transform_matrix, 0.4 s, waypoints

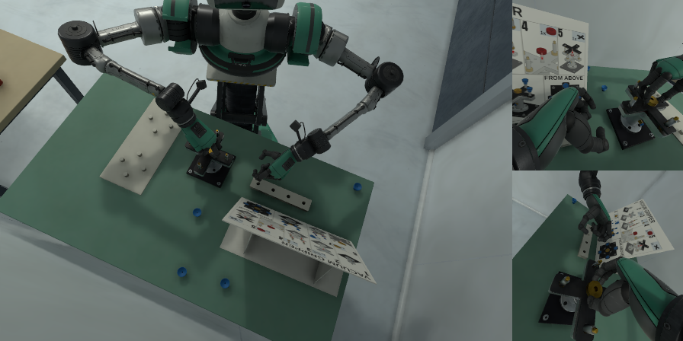R 424 -81 151, 0 -1 -100, 57 82 -1, 29, tips 16 25 124, 24 69 125, 6 70 125, -10 41 58, -21 40 52. L 459 81 126, -24 -73 -64, -95 32 0, 24, tips 16 -20 107, 17 -74 107, 7 -44 74, -9 -40 66, -21 -39 59. Base. Camera 839 39 1004, -38 5 -92, -6 100 8
right matrix: -0.823 0.568 -0.004 0.424 0.568 0.823 -0.006 -0.081 0.000 -0.008 -1.000 0.151; gripper: 0.029; thumb: 0.016 0.025 0.124; index: 0.024 0.069 0.125; middle: 0.006 0.070 0.125; ring: -0.010 0.041 0.058; little: -0.021 0.040 0.052
left matrix: -0.206 -0.947 -0.245 0.459 -0.608 0.320 -0.727 0.081 0.767 -0.001 -0.642 0.126; gripper: 0.024; thumb: 0.016 -0.020 0.107; index: 0.017 -0.074 0.107; middle: 0.007 -0.044 0.074; ring: -0.009 -0.040 0.066; little: -0.021 -0.039 0.059
base: 0.000 0.000 0.000

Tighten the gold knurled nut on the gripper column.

right matrix: -0.136 0.991 -0.001 0.425 0.991 0.136 0.000 -0.081 0.000 -0.001 -1.000 0.151; gripper: 0.014; thumb: 0.017 0.036 0.122; index: 0.023 0.065 0.124; middle: 0.006 0.063 0.123; ring: -0.010 0.041 0.057; little: -0.021 0.041 0.051
left matrix: -0.205 -0.948 -0.245 0.459 -0.608 0.320 -0.726 0.081 0.767 0.000 -0.642 0.125; thumb: 0.017 -0.019 0.106; ring: -0.010 -0.040 0.065; little: -0.021 -0.039 0.060
